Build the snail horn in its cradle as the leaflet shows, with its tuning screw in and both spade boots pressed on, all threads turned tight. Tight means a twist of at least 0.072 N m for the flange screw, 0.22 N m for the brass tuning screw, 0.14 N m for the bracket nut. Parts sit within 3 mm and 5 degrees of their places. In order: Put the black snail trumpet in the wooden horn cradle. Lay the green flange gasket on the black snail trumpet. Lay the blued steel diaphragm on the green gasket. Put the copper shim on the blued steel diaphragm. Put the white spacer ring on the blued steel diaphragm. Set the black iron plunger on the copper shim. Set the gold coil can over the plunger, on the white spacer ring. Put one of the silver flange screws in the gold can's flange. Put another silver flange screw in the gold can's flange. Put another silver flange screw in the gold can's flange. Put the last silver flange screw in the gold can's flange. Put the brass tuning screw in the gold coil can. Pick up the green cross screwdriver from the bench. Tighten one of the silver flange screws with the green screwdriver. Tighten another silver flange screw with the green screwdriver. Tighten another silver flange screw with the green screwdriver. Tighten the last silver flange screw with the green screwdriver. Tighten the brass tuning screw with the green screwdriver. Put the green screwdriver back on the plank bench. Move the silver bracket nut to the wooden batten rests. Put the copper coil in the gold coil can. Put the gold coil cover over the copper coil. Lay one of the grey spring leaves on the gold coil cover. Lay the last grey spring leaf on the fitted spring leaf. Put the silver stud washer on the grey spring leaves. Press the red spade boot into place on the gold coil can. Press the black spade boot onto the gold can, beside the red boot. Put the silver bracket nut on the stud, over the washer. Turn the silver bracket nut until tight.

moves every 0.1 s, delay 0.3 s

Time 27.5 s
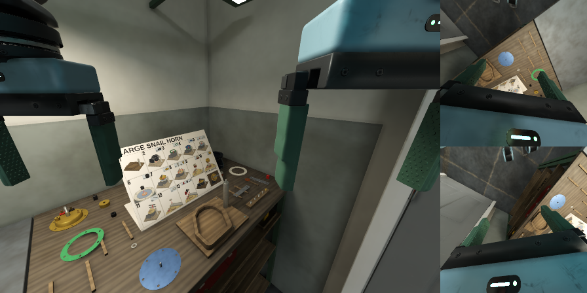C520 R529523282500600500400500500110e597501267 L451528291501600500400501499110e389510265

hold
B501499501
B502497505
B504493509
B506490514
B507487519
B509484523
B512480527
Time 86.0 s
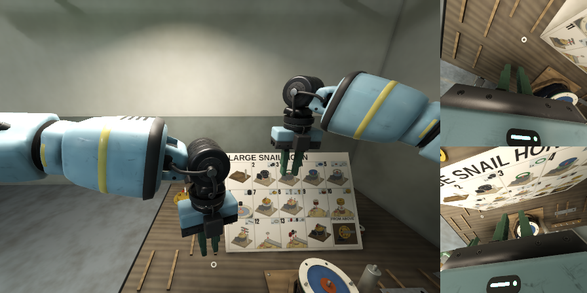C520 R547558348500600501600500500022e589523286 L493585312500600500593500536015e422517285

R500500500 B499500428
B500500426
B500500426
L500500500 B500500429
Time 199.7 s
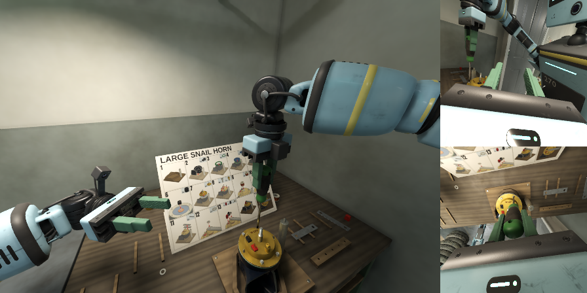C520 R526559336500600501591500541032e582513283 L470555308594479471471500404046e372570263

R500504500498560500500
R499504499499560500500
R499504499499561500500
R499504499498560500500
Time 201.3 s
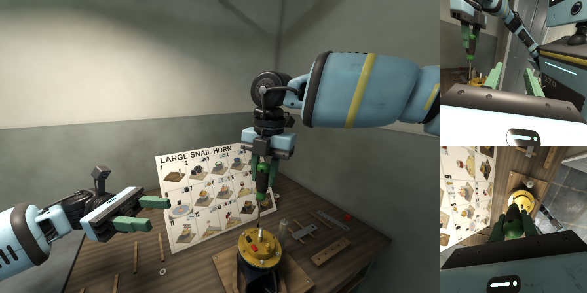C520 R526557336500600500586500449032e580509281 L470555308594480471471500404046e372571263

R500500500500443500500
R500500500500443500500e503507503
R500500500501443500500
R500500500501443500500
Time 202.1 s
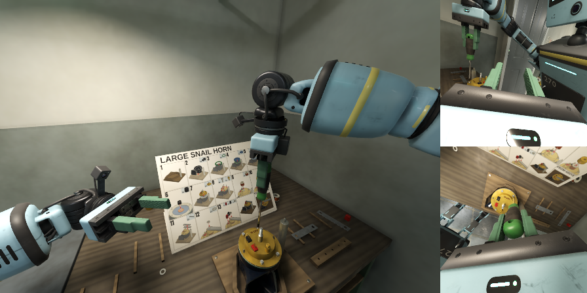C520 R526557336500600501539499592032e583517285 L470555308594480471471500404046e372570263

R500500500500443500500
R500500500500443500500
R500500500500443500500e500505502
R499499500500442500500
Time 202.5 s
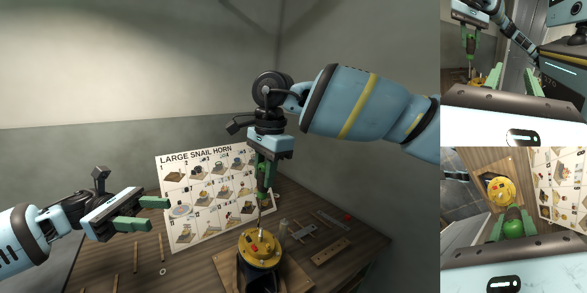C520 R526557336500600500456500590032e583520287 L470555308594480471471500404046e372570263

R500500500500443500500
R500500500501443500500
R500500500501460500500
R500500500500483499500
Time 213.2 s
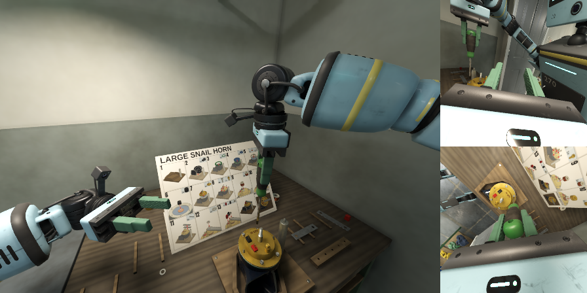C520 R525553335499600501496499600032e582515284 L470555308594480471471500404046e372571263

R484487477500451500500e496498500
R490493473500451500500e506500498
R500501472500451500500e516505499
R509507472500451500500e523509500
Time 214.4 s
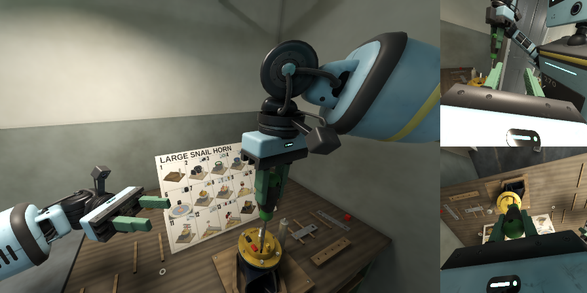C520 R523553312500600500414500449032e591519283 L470555308594480471471500404046e372570263

hold
hold
R501501501
R501503500
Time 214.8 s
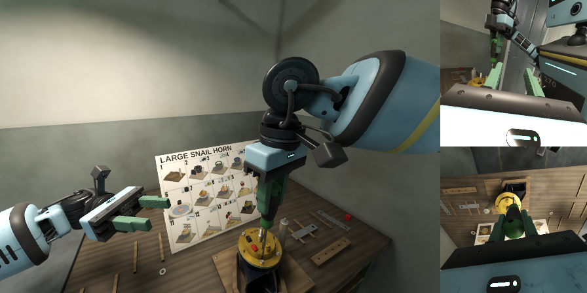C520 R523556312500600500417500444032e592521284 L470555308594480471471500404046e372570263

R501507500500503500500
R500509500499507500500
R499506500499520500500
R499504500500534500500
R499504500499547500500e500490495
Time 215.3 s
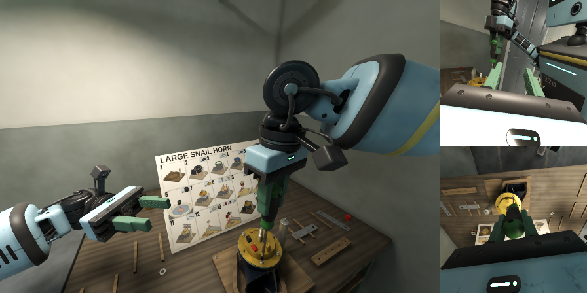C520 R524558312500600500416500445032e593522284 L470555308594480471471500404046e372570263

R500504501499556500500e500488494
R500504501499560500500e500488494
R500504500500561500500e501488493
R500504500500560500500e500488493
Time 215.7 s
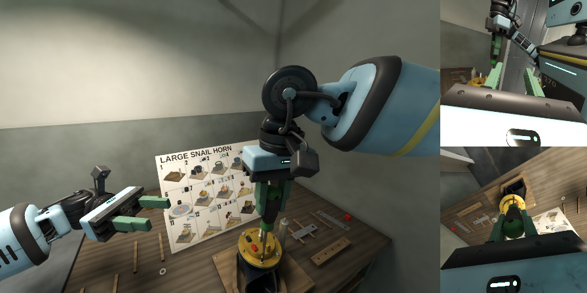C520 R524558312500600500401500488032e593519283 L470555308594480471471500404046e372570263

R500504500500560500500e499488493
R500504501499561500500e498487492
R500504500499561500500e497486492
R500504500499560500500e497486492
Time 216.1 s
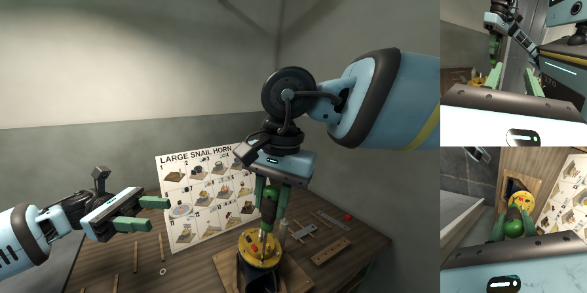C520 R524558312499600500428499570032e593514280 L470555309594479471471500404046e372571263

R500504500499560500500e496486491
R500504500499560500500e495486491
R500504500499561500500e494485490
R500504499499561500500e492484490
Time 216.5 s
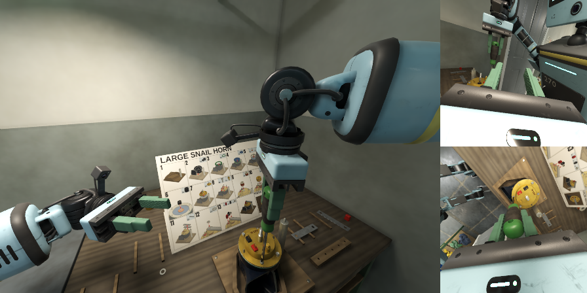C520 R524559313499600501510500600032e592508276 L470555309594479471471500404046e372571263

R500504499499560500500e491484490
R500504499499561500500e490484489
R500504500499561500500e489486490
R499504500499559500500e492493495
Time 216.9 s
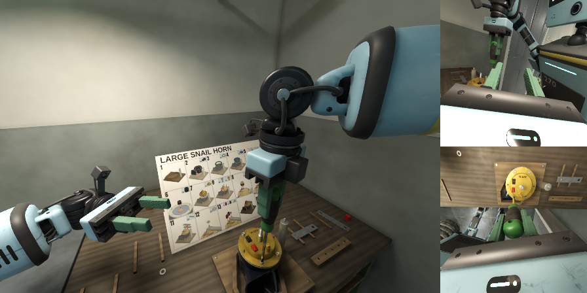C520 R524558313499600501584500555032e589501271 L470555308594480471471500404046e372571263

R499504500499558500500e496498500
R500504500499558501500e499500501
R500504500499556501500e500501501
R500504500499539501500e500502502
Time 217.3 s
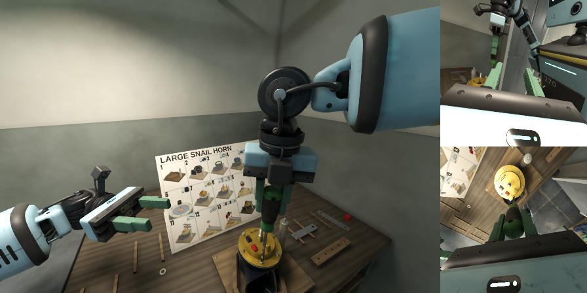C520 R524558313500600501595500470032e586495267 L470555308594479471471500404046e372570263

R500504500499517500500
hold
hold
R500502500499496500500
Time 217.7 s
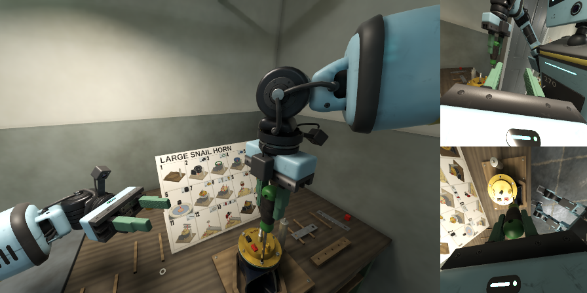C520 R524558313501600501550500413032e585495267 L470555308594480471471500404046e372570263

R500499500499493500500e505507505
R500496499
R500494499500494501500e506508506
R499495500500475500500e509514511
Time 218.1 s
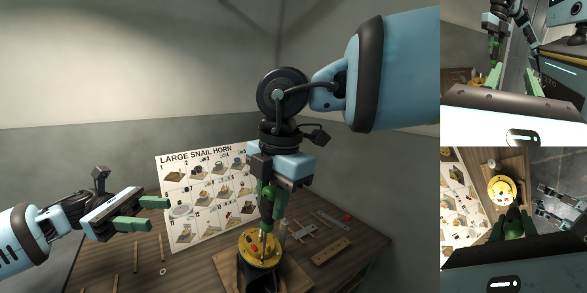C520 R524558313501600501549500413032e585495267 L470555308594480471471500404046e372570263

R500498500500455500500
R501500501500445500500
R501500500500443500500
R500500500500443500500e504514509
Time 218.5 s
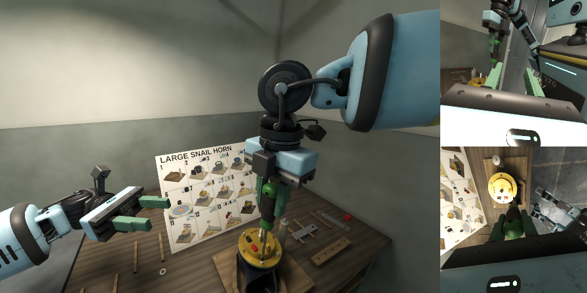C520 R523557312500600500565500424032e588500271 L470555308594480471471500404046e372570263

R499500500501443500500
R500500500501443500500
R500500500500443500500
R500500500500443500500e502512507
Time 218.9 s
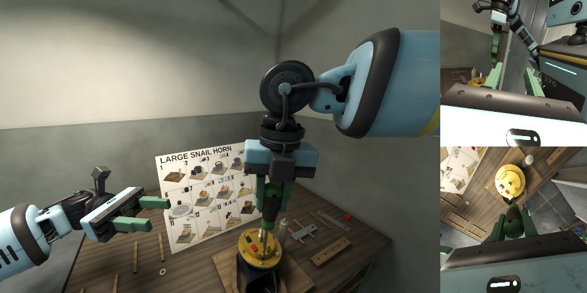C520 R524557312500600500600500497032e591507275 L470555308594480471471500404046e372571263

R500500500500443500500
R500500499500443500500
R500500500500443500500e500512507
R500500500500442500500
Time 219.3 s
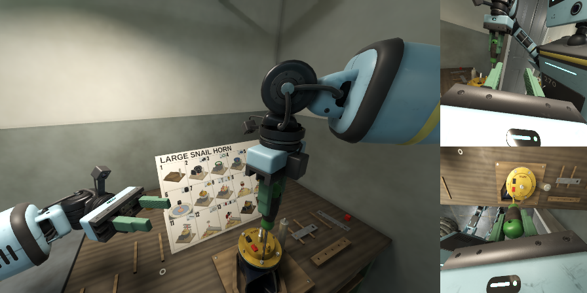C520 R523557312500600500568500573032e592513279 L470555308594480471471500404046e372570263

R500500500501442500500
R500500500501443500500e499511506
R500500500500443499500
R499500500500443499500
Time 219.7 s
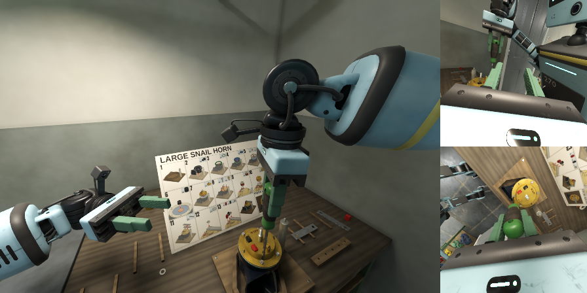C520 R524556312499600500489500599032e593518282 L470555308594480471471500404046e372570263

R499500500500443500500e498509505
R500500500500444500500
R501499500500443500500
R500500500500443499500
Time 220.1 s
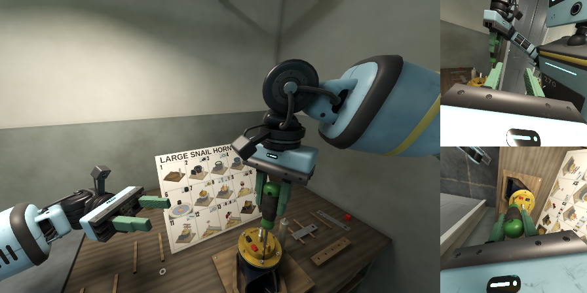C520 R523557312500600500418500557032e592523285 L470555308594480471471500404046e372570263

R500500500501446500500e498506503
R500500500500467500500
R500500500500488500500
R500500500500498500500
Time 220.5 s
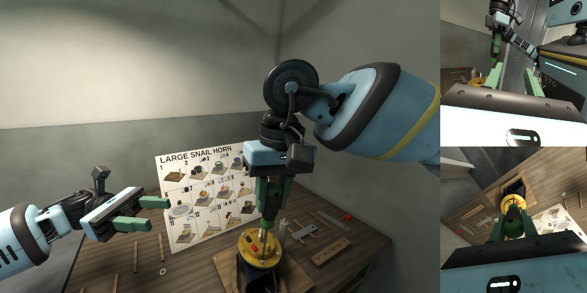C520 R524557312500600499403500475032e591528287 L470555308594480471471500404046e372570263

R500500500
hold
hold
R500502500e501495498
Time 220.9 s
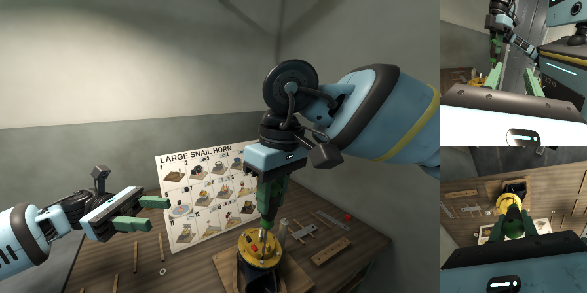C520 R524557312500600500415500448032e591529287 L470555308594479471471500404046e372570263

R500506500
R500508500500502500500
R500506500500516500500
R500503500500533500500
R500503500500547500500
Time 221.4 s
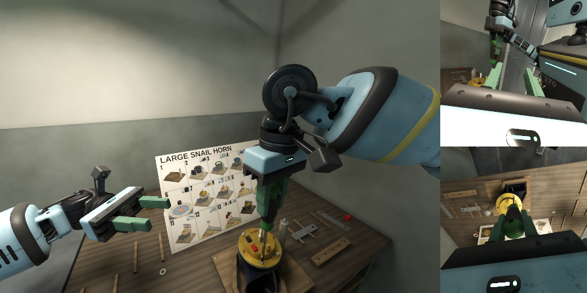C520 R524558312500600500414500448032e592528287 L470555308594480471471500404046e372570263

R500503500500556500500e503491495
R500503500500560500500
R500503500499561500500e502488494
R500504501499560500500
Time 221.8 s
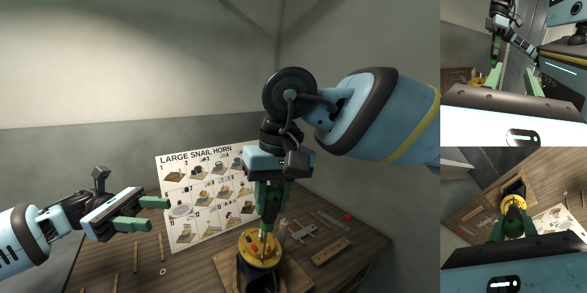C520 R523559312500600500400500499032e592527286 L470555308594479471471500404046e372571263

R500504500499560500500
R500504500500560500500e501489494
R501504500499561500500e501487493
R501504500499561500500e501488493
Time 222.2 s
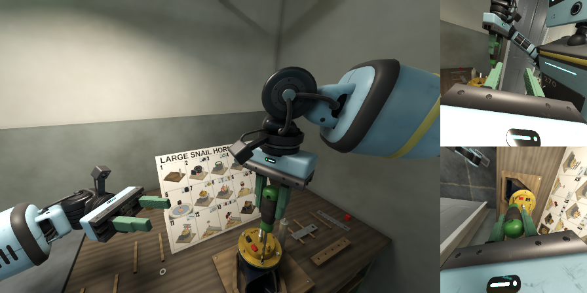C520 R523559312500600500436500577032e593522284 L470555308594479471471500404046e372571263

R500504500499560500500e498488494
R500504500499560500500e498487493
R500504500499561500500e497487493
R500504500499561500500e497487493
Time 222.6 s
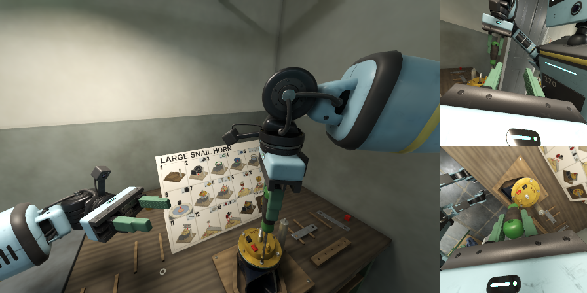C520 R524559312499600501521499598032e593516281 L470555308594479471471500404046e372570263

R500504500499560500500e496487493
R500504500499561500500e495486492
R499504500499561500500e494486492
R499504500499561500500e494486491
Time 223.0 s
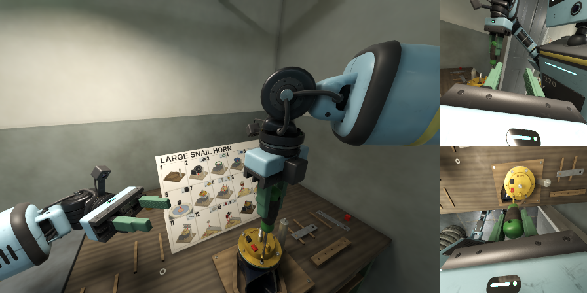C520 R524559313500600501594500535032e592509277 L470555308594480471471500404046e372571263

R500504500499561500500e493485491
R500504500499561501500e493485490
R500504500499556501500
R499501500499531500500
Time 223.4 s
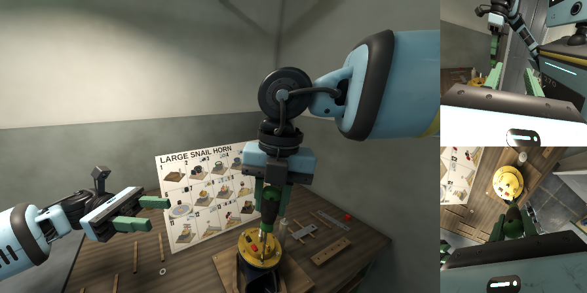C520 R523558313501600501591500458032e590504274 L470555308594479471471500404046e372570263

R499498500499507500500e501502502
R500496499500498500500
R500494500500495501500e505507504
R500496500500476500500e505511507
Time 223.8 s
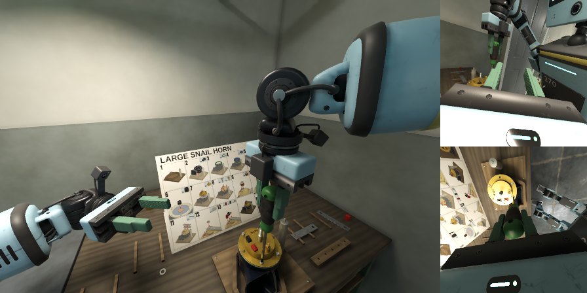C520 R523559313501600500551500414032e587498270 L470555308594479471471500404046e372571263

R500498500500455500500e506514510
R500499500500445500500
R500500500500443500500
R500501500500443500500e504514509
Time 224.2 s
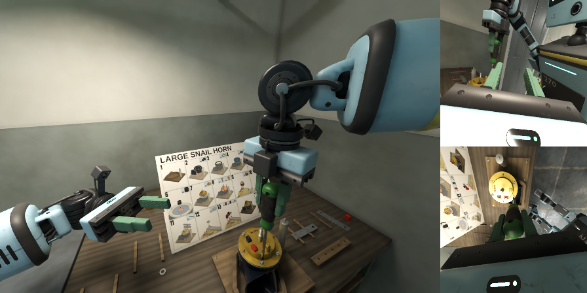C520 R523557312500600500571500430032e589501272 L470555308594480471471500404046e372570263

R500500500500443500500
R500500500501443500500
R500500500501443500500e503513507
R500500500500443500500
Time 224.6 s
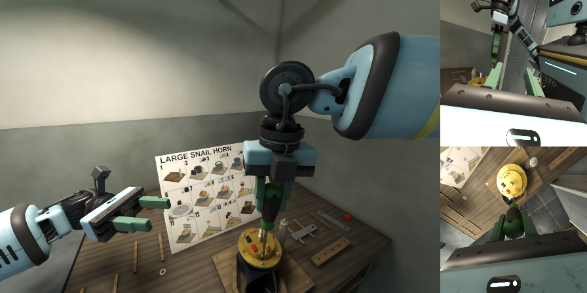C520 R523557312500600500600500507032e591508276 L470555308594480471471500404046e372571263

R500500500500442499500
R500500500500442500500e500512507
R500500500500443500500
R500500500500444500500
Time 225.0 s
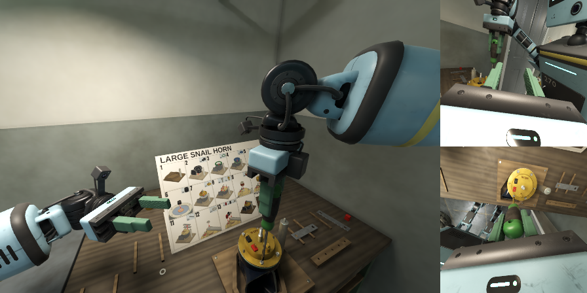C520 R523557312500600500560500580032e593514280 L470555308594480471471500404046e372571263

R500500500500443500500e500512506
R500500500500442500500
R500500500501443500500e499510505
R500500500500443500500
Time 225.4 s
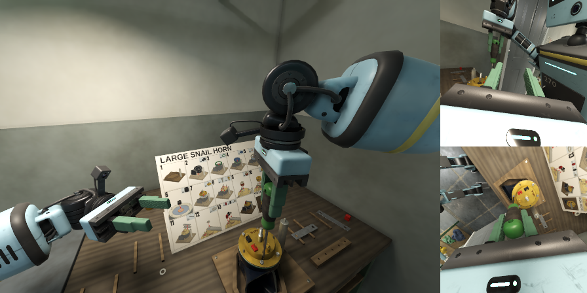C520 R524557312500600500479500598032e593520283 L470555308594480471471500404046e372570263

R500500500500443499500
R500500500500443499500e498508504
R500500500500443500500
R500499500500442500500
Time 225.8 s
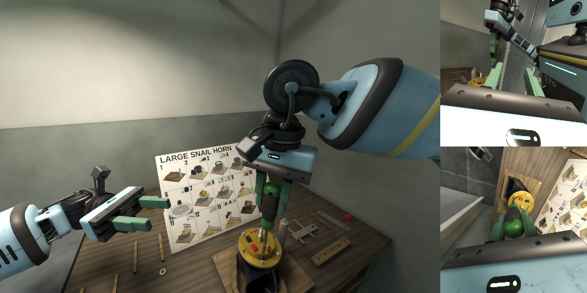C520 R524557312500600500412500548032e592524285 L470555308594480471471500404046e372570263

R500500500500447500500
R500500500500467500500
R500500500500487500500
hold
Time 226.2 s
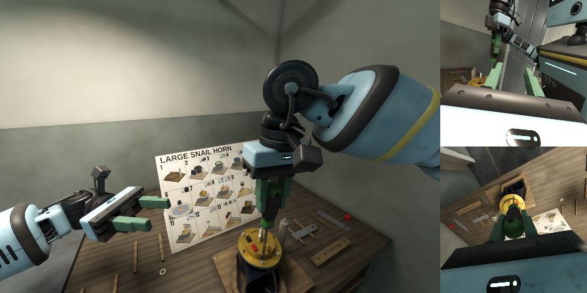C520 R524557312500600499406500466032e591529287 L470555308594480471471500404046e372570263

hold
R499501500e503495497
R499502500e503492496
R500505499501501500500
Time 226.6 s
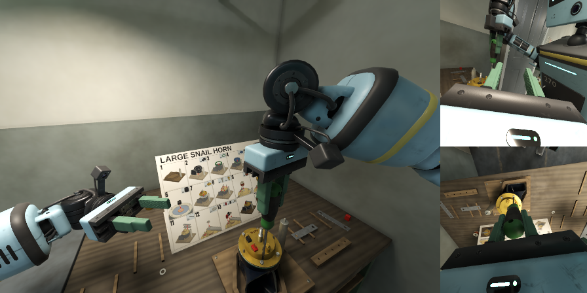C520 R524557312500600499415500447032e591531288 L470555308594480471471500404046e372570263

R500508499501503500500
R500506500500517500500
R500504501500533501500
R500504501500547501500
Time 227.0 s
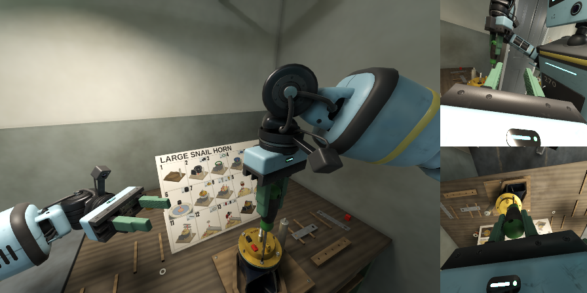C520 R523558312500600500414500448032e591529287 L470555308594479471471500404046e372570263

R500504501499556500500e503490495
R500504501499560500500e503488494
R500504500500561500500e503491495
R500504500500561500500e502491495
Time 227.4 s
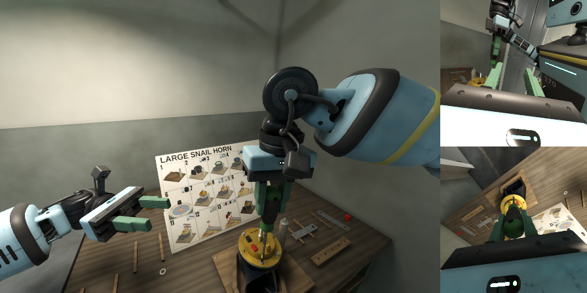C520 R523559312500600500400500499032e592528287 L470555308594480471471500404046e372570263

R500504500499561500500e502489494
R500504500499561500500e501488494
R500504500499560500500e500489495
R500504500499560500500e500490495
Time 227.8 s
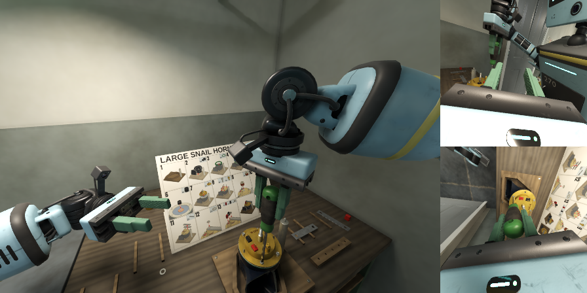C520 R523559312500600501437499578032e593522284 L470555308594479471471500404046e372570263

R500504500499561500500e500488493
R500504500499561500500
R500504499499561500500
R500504499499560500500
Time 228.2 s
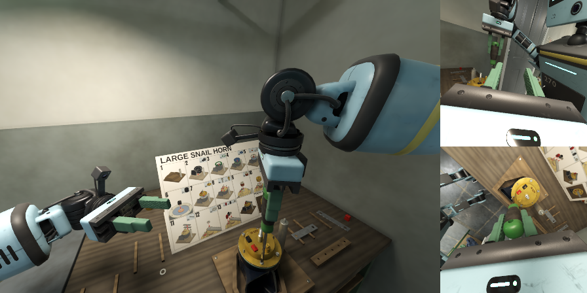C520 R523559312500600501521499598032e593517282 L470555309594480471471500404046e372571263

R500504499498560501500e497486492
R500504500498560501500
R499504499498561501500
R499504499499561501500
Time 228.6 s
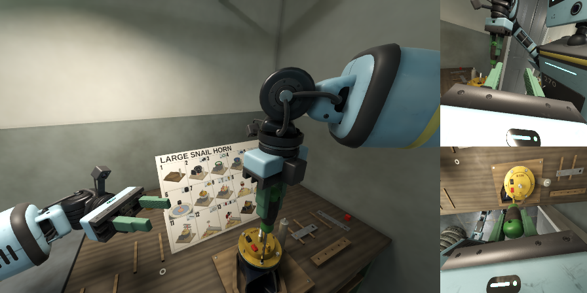C520 R523559312500600501589499545032e592512279 L470555308594479471471500404046e372570263

R499504499499560501500e494485491
R499504500498560501500e492484490
R499504500498556501500e492485490
R499502500499532501500e495490493
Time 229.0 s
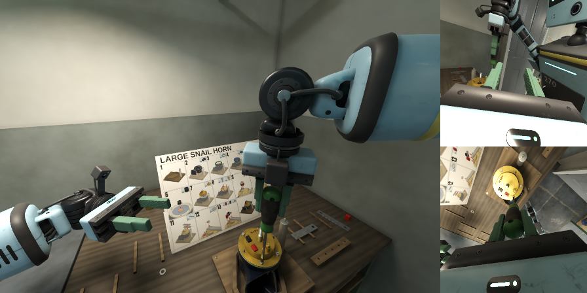C520 R523559312500600501591500458032e591505275 L470555308594480471471500404046e372570263

R499499499499507501500
R499495500499498501500
R499493499499495501500
R500495500500476500500e502503502
